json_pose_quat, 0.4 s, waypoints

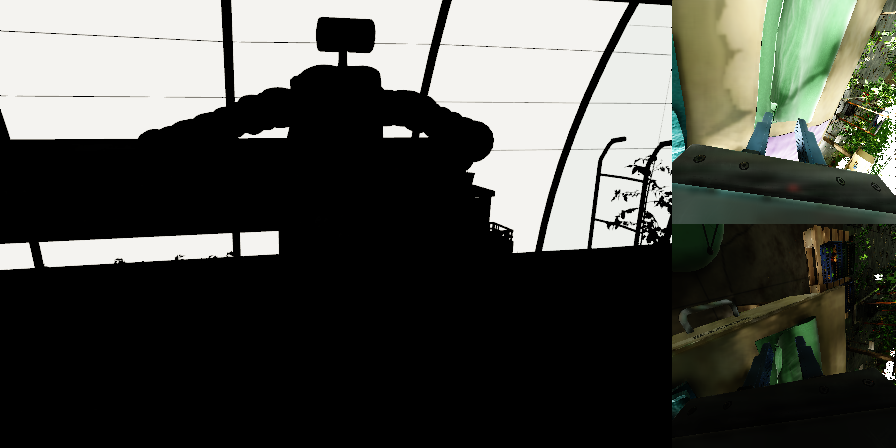R 538 -38 834, 0 66 -75, 0 75 66, 32. L 767 -39 833, 0 67 -75, 0 75 67, 32. Base. Camera 1862 -433 1282, -95 22 -23, 22 98 1
{"right": {"position": [0.538, -0.038, 0.834], "rotation": [0.000, 0.001, 0.935, 0.356], "gripper": 0.032}, "left": {"position": [0.767, -0.039, 0.833], "rotation": [0.000, 0.000, -0.934, -0.357], "gripper": 0.032}, "base": [0.000, 0.000, 0.000]}

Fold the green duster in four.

{"right": {"position": [0.538, -0.057, 0.849], "rotation": [-0.002, -0.017, 0.943, 0.334]}, "left": {"position": [0.768, -0.054, 0.849], "rotation": [-0.008, -0.025, -0.946, -0.324]}, "base": [0.000, 0.001, 0.000]}
